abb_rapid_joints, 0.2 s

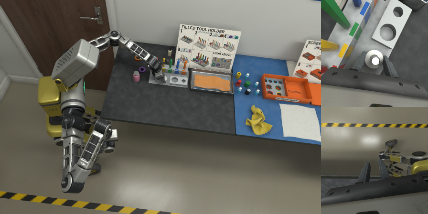R joints 115 95 -75 141 121 -115 -33, 208 -326 182, 0 0 -100, -100 7 0, 25. L joints 91 30 -99 76 -106 64 49, 617 156 27, 42 -2 -91, -5 -100 0, 48. Torso joints 304. Base. Camera 317 -815 1387, 15 48 -87, 98 -20 6
T_ROB_R: MoveAbsJ [114.6,95.3,-75.3,141.4,121.4,-115.0,-33.2], vmax, fine, tool0;
T_ROB_R: g_MoveTo 24.5;
T_ROB_L: MoveAbsJ [90.5,29.9,-99.0,76.5,-106.3,64.1,49.3], vmax, fine, tool0;
T_ROB_L: g_MoveTo 47.6;
Set_torso [304.4];
Set_base [0.0,0.0,0.0];

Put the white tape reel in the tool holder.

T_ROB_L: MoveAbsJ [90.3,29.8,-99.0,76.4,-106.4,63.9,49.3], vmax, fine, tool0;
T_ROB_L: g_MoveTo 37.6;
Set_base [-0.1,0.0,0.0];
